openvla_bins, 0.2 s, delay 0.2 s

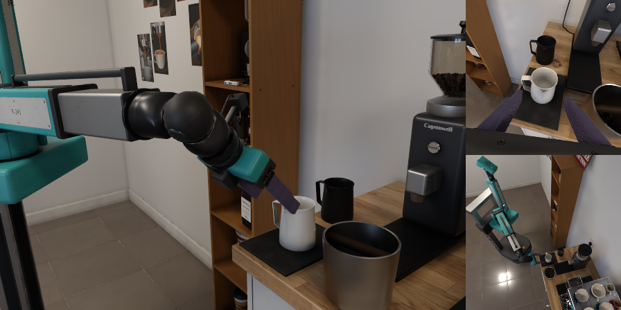R 77 83 738, 52 51 68, 69 22 -69, 84. Camera 1347, -3 -95 -30

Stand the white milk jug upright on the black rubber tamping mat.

done
